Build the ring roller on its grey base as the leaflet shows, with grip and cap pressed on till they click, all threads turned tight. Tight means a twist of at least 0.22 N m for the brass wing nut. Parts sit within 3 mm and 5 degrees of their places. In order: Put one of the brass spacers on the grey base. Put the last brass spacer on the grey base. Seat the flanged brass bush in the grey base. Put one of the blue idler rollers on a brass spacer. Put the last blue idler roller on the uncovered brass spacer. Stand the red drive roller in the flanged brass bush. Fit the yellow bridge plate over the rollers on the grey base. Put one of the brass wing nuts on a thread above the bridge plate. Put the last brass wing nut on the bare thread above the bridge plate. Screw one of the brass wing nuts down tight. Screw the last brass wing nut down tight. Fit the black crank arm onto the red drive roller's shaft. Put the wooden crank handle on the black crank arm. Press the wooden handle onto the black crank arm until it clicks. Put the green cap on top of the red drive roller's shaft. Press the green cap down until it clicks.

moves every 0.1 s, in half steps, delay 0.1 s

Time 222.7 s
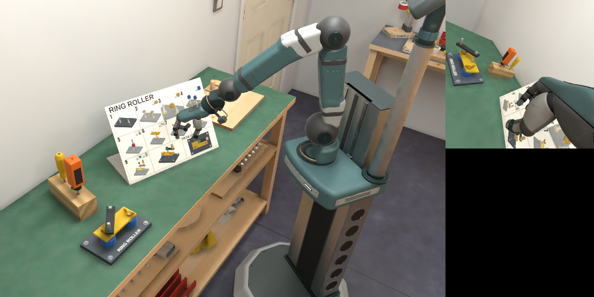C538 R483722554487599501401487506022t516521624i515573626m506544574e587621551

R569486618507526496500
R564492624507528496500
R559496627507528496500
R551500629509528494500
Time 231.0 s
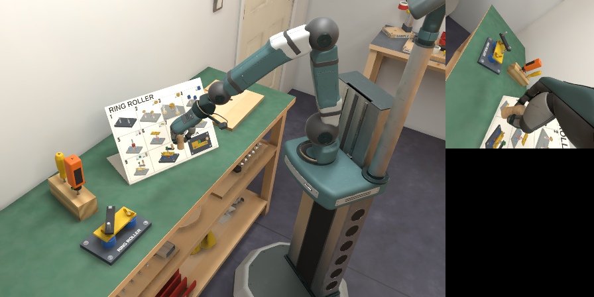C538 R475727548485594531411501455008t518529624i517561626m507545563e577623550

R435506373500474500500
R435506374501476502500
R433508375501478502500
R431508375500478500500
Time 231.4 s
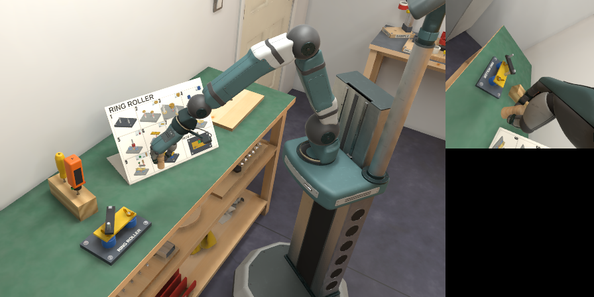C538 R461728523480594529421502439008t518529624i517561626m507545563e564628544

R430508376501480502500
R428508378501482502500t501525491
R431508380501484502500
R435510381501484502500
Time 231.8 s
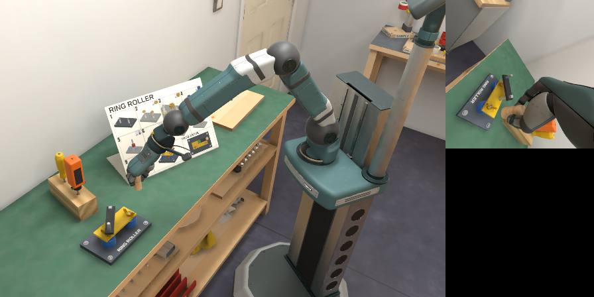C538 R446730498476593527431503428008t518529624i517561626m507545563e549638534

R443512387501484502500
R452514399501488502500
R468518426501492502500
R484520455501494502500
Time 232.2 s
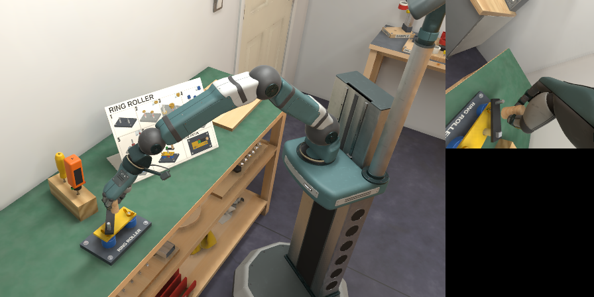C538 R433732475473593525439503421008t518529624i517561626m507545563e537652523

R494512479
hold
R499500496
hold
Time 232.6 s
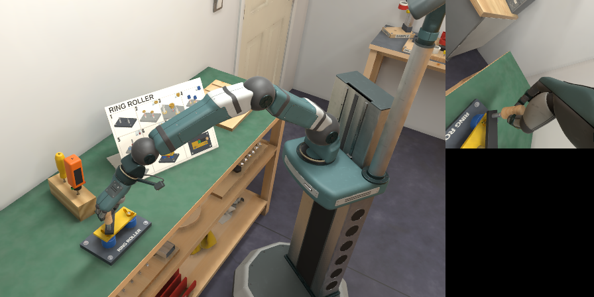C538 R431735469472593524441503419008t518529624i517561626m507545563e535657519

hold
R502500501502496501500
R502500501505492505500
R501500502506490507500
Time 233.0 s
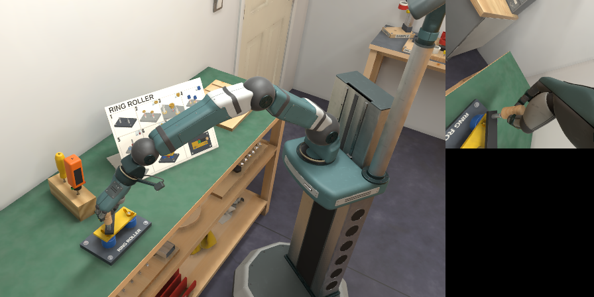C538 R431735469471593524442503419008t518529624i517561626m507545563e535657519

R501502502505492505500
R500504500503494503500t500524491
R500508500
R500510500
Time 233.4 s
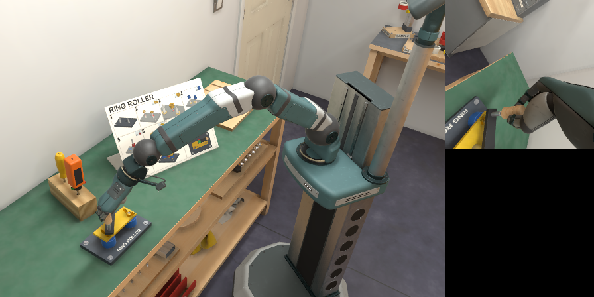C538 R430735469466590526447504416008t517529624i517561626m507545563e535656519

R501508502
R501506502
R500506500
R500510500
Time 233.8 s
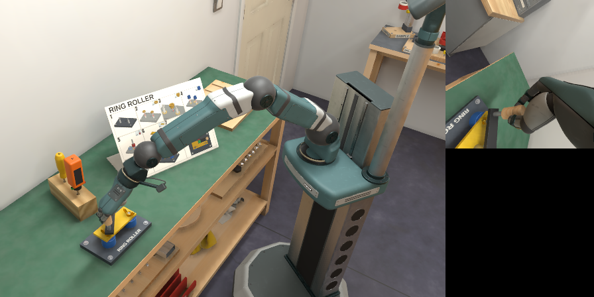C538 R431737469466590526447504415008t516530624i517561626m507545563e535657519

R498510501
R499512502
R501516502
R501520502
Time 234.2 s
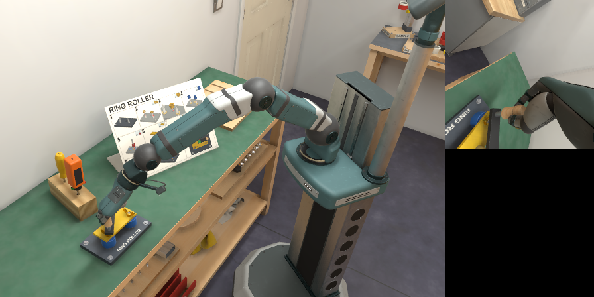C538 R430739469466590526447504415008t516530624i517561626m507545563e534658519

R501520502500500500500
R501516502
R501512502
hold
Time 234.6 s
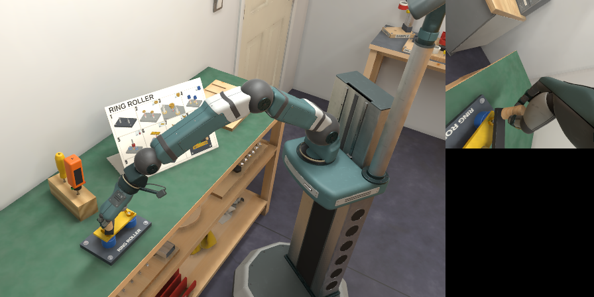C538 R430743469466590526447504416008t516530624i517561626m507545563e533659519

hold
R500500500
hold
hold
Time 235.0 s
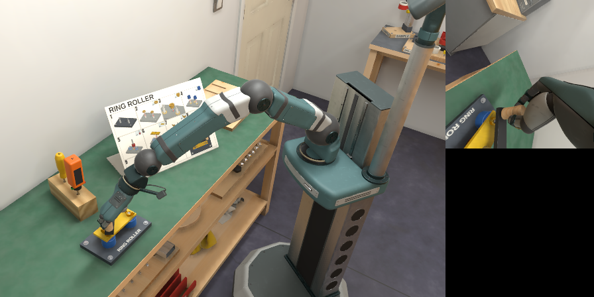C538 R430744470466590526447504416008t516530624i517561626m507545563e533659519

hold
Rt503524491
R502498499
hold
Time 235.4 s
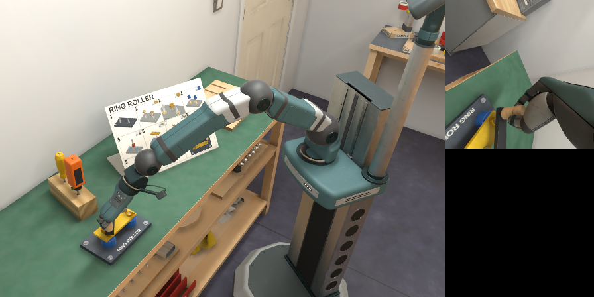C538 R430744470466590526447504416008t516530624i517561626m507545563e533659519

hold
hold
hold
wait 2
R514502505498502501500
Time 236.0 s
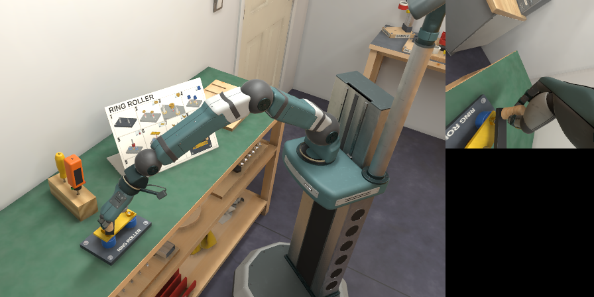C538 R431744469466590526447504416008t516530624i517561626m507545563e533659519

R525504510497502503500
R538504517495502505500
R541502522495502505500
R546500531495502505500
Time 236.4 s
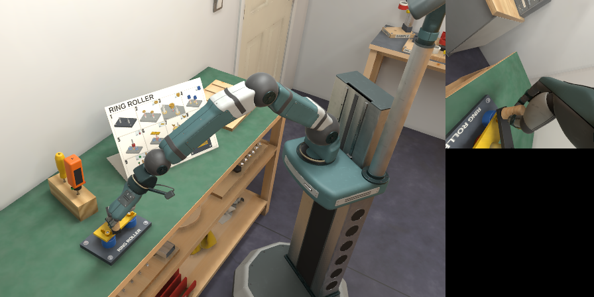C538 R437745472463590524445500416008t517530624i517561626m507545563e537654520

R547500545493506506500
R541500561491512506500
R532500572489516505500
R515500579488522501500
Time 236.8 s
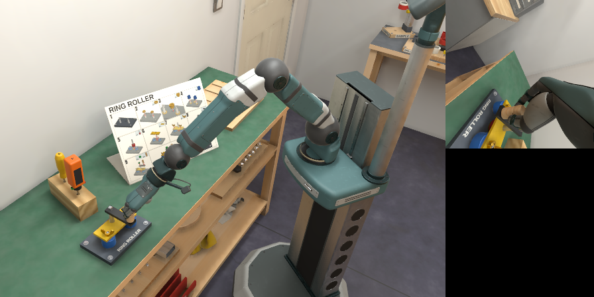C538 R446745482460589521441492420008t517530624i517561626m507545563e543645525

R499500581487526499500
R483500575487526497500
R470500566490524494500
R464500553492520494500
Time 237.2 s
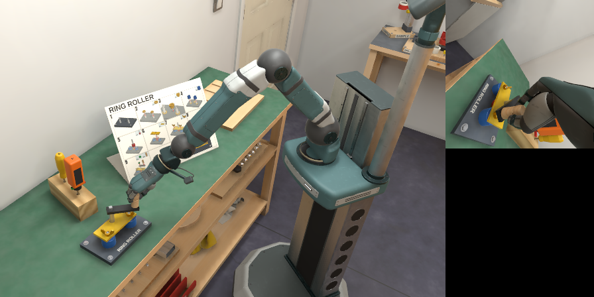C538 R445745498465592518427485433008t517530624i517561626m507545563e545641532

R465500540494516493500
R468498529497512495500
R473500522497508497500
R485500512
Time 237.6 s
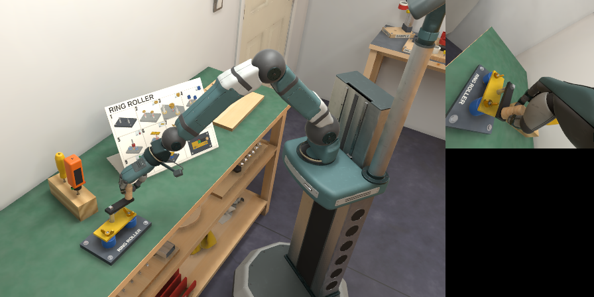C538 R438745506471594518419486443008t517530624i517561626m507545563e542643535

R495500505500502500500
hold
hold
R507500496500498500500
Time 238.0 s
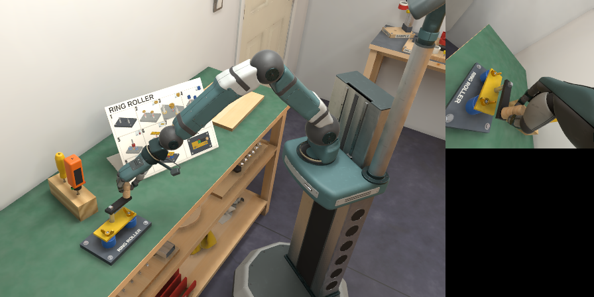C538 R437745507471594518419486444008t517530624i517561626m507545563e541644535

R512500493501496502500
R511500493
R503500497
R497506505492506502500
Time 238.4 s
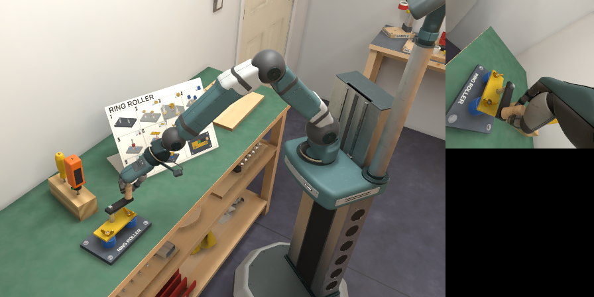C538 R439745506470594518420485442008t517530624i517561626m507545563e542643535

R494512510487512506500
R498518509485512506500
R499520504486510504500
R501524502490508503500
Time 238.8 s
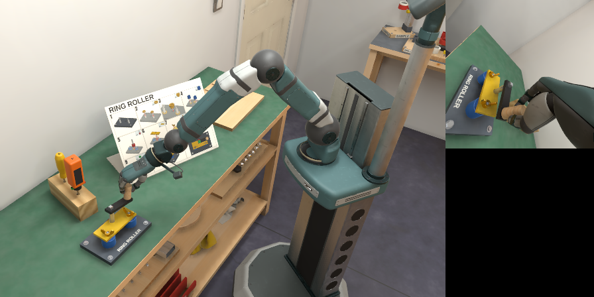C538 R438747507468594512416477450007t516530624i517561626m507545563e541644536

R499526498494504502500
R497526497496504501500
R497524497496504501500
R499518498
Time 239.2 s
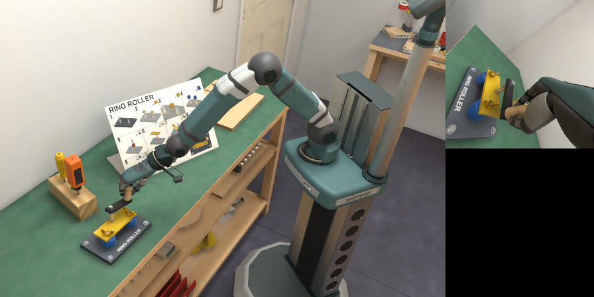C538 R438750507466594508415474455007t514530624i517560626m507545563e539645535

Rt507524491
hold
hold
hold
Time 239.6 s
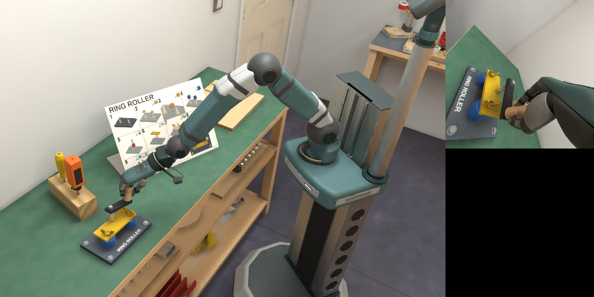C538 R438750507466594508415473455008t515530624i517560626m507545563e539646535

hold
hold
R498512499
hold
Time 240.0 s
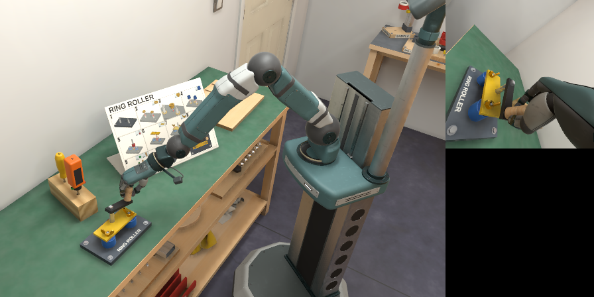C538 R438750507466594508415473455008t516529624i517560626m507545563e539646535

hold
hold
R500518500t502525492i504476489
hold
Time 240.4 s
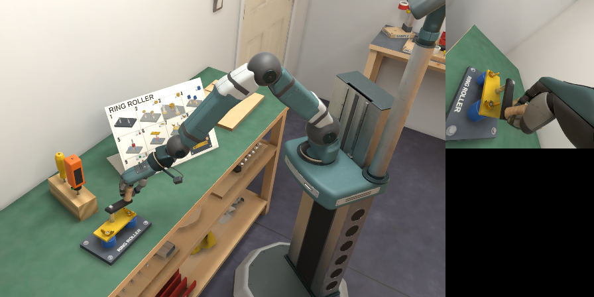C538 R438750507466594508415473455008t517529624i516560625m507545562e539646535

R499516498
R499520498499500498500
R499520498
hold
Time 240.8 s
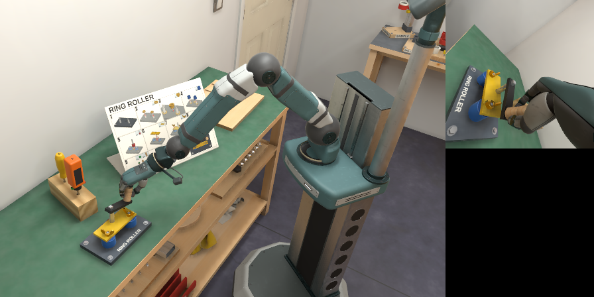C538 R438751507466594507415473455008t516529624i516560625m507545562e538646535

R499516498500500500500
hold
hold
hold
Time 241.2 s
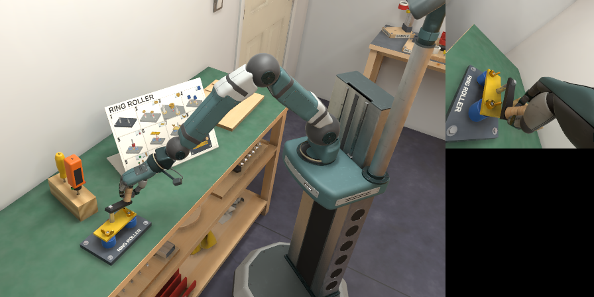C538 R438751507466594507415472455009t516528624i516559625m507546561e538647535

hold
hold
hold
hold
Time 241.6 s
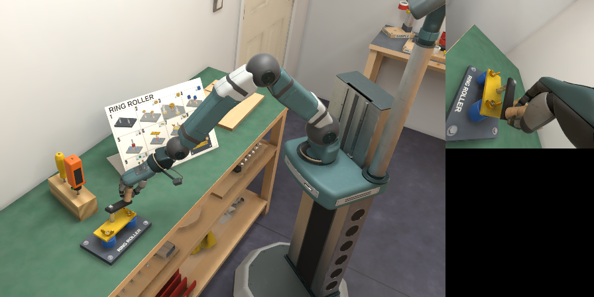C538 R438751507466594507415472455009t516528625i516559625m507546561e538646535

Rm500499502
Rt502525491
R498502501500500500500
Rt503525491
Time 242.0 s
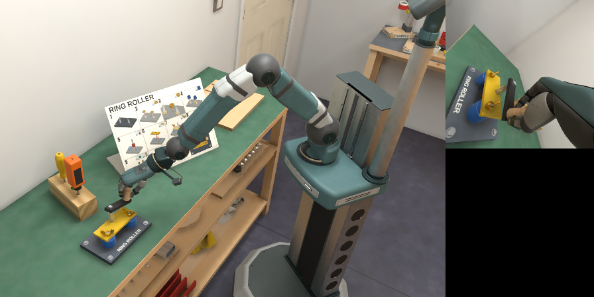C538 R437751506465594508415472455009t515529624i516559625m507546561e538646535

Rt503525491
hold
hold
hold
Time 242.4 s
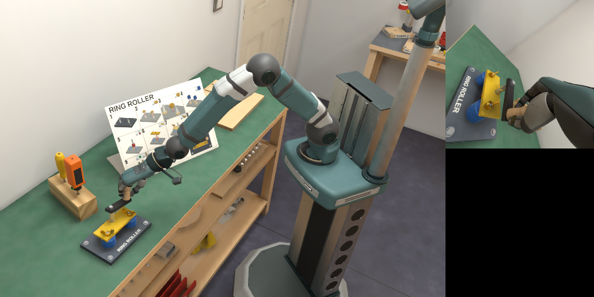C538 R437751506465593508415472455009t515529624i516560625m507546561e538646535

hold
hold
hold
hold
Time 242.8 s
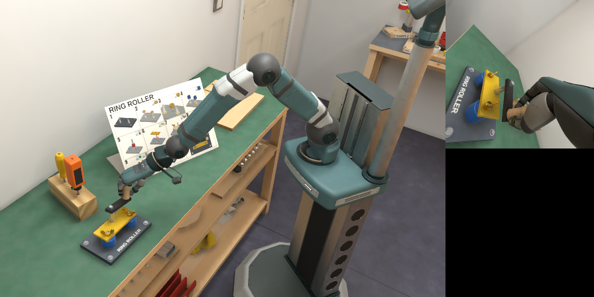C538 R437750507465593508415472455009t514529624i516560625m507546562e538646535

hold
hold
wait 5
R506502498503498497500
R506492498509494494500
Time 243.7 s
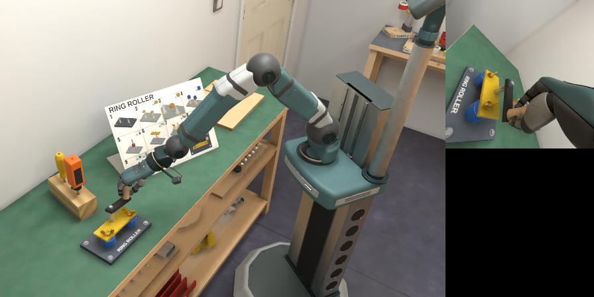C538 R437750507465593508415472455009t513529624i516560625m507546562e538646535

R505486497514488492500
R505482495518486491500t504518494i504481492
R503482497511490495500t500506499i501493498m500501500
R503486497504496499500t499498500i500501500
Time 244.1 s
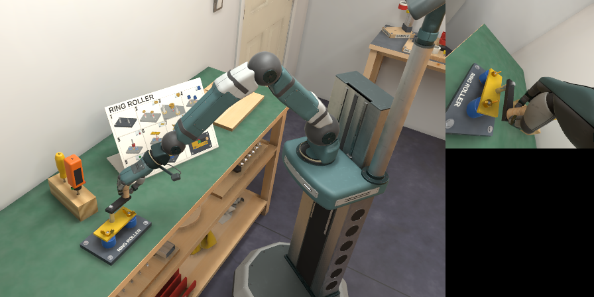C538 R437748506469594516418482446008t515530624i516561625m507546562e540645535

R504482499t498496500i499502500
R504478499500500500500t498494500i499503500
R502478499t500489500i500511499m500498504
R502478499t501492500i500511499m500497507
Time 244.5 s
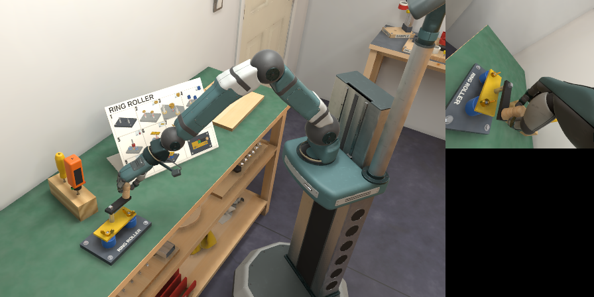C538 R438744507470594517419484444014t514526624i515564626m507547562e541643535

R503468503t501497500i500507500m500498508
R505458509501500498500t501502500i500501500m500499507
R513446534506502498500i500498500m500500505
R525440564506504500500
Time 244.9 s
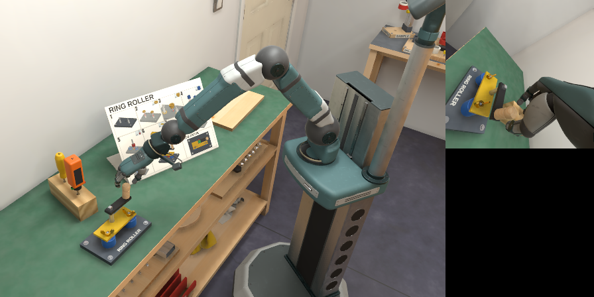C538 R438737508470594517419485444024t515520624i515574625m507544571e545640537

R541458592506508500500
R553482612508512500500
R559492621509514502500m500500501
R568494621507514502500
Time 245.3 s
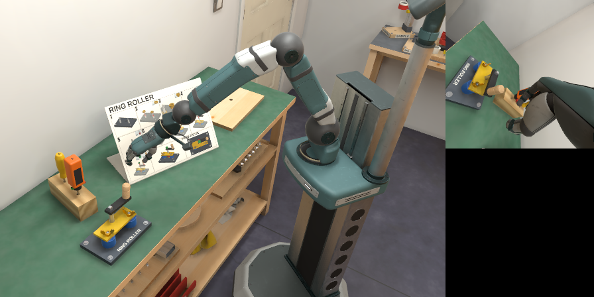C538 R446728526471593524416487448021t515521624i515572625m507544573e556632544

R573494619509516502500
R575496619509516502500
R575496619508518500500
R573496619508520500500
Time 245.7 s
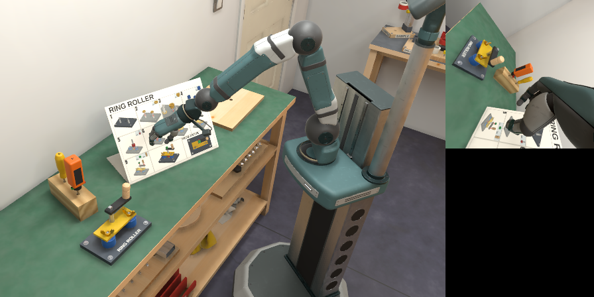C538 R462727551472591532411487457021t515521624i515572625m507544574e569625551

R574498621508520500500
R574500621510522499500
R574500621508524500500
R576500621508526500500
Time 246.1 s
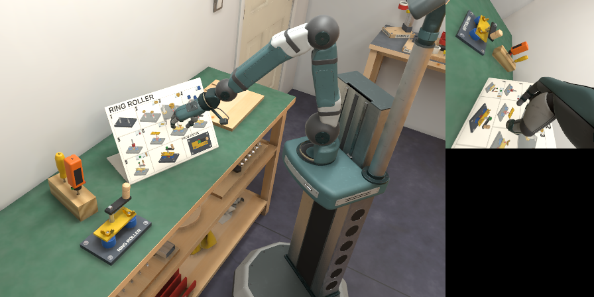C538 R478726575477588541405489470021t515521624i515572625m507544574e581622554

R578502622508526500500
R578504622510528499500
R580506619510528497500
R583506618508530498500
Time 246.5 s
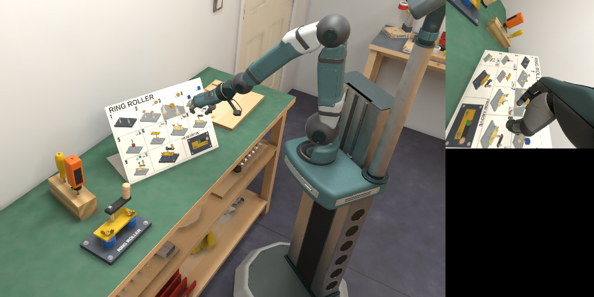C538 R494727600485586549401490488021t515521624i515572625m507544574e588621555

R585510616510530497500
R585516616510528497500
R577528618512526497500
R563540620513524494500
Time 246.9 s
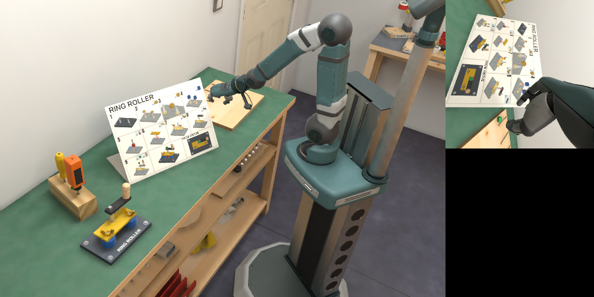C538 R512729623497583556401491509021t515521624i515572625m507544574e589621557

R529554623513516494500
R493566620513508494500
R464576611511502495500
R441576598509496495500
